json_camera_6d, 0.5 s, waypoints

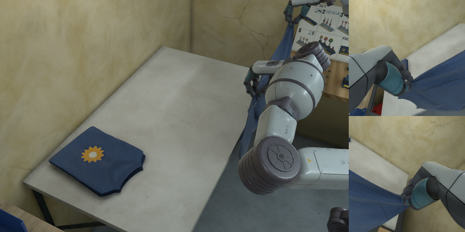R 560 -451 1693, -18 67 72, -88 -44 19, 0, tips 20 49 153, 30 58 154, 6 63 153. L 298 -93 1289, -18 67 72, 88 44 -19, 0, tips 22 -42 154, 31 -62 155, 5 -61 154. Base. Camera 1989, -1 -75 -66
{"right": {"position": [0.560, -0.451, 1.693], "rotation": [-0.447, 0.594, -0.669, -0.875, -0.445, 0.190], "gripper": 0.000, "thumb": [0.020, 0.049, 0.153], "index": [0.030, 0.058, 0.154], "middle": [0.006, 0.063, 0.153]}, "left": {"position": [0.298, -0.093, 1.289], "rotation": [0.448, -0.596, 0.667, 0.876, 0.442, -0.194], "gripper": 0.000, "thumb": [0.022, -0.042, 0.154], "index": [0.031, -0.062, 0.155], "middle": [0.005, -0.061, 0.154]}, "base": [0.000, 0.000, 0.000]}

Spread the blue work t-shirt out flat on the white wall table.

{"right": {"position": [0.560, -0.452, 1.693], "rotation": [-0.447, 0.595, -0.668, -0.875, -0.445, 0.190], "gripper": 0.000, "thumb": [0.025, 0.078, 0.140], "index": [0.028, 0.041, 0.145], "middle": [0.007, 0.054, 0.149]}, "left": {"position": [0.298, -0.093, 1.289], "rotation": [0.448, -0.595, 0.667, 0.876, 0.442, -0.195], "gripper": 0.000, "thumb": [0.025, -0.074, 0.141], "index": [0.028, -0.041, 0.145], "middle": [0.007, -0.052, 0.149]}, "base": [0.018, 0.000, -0.001]}
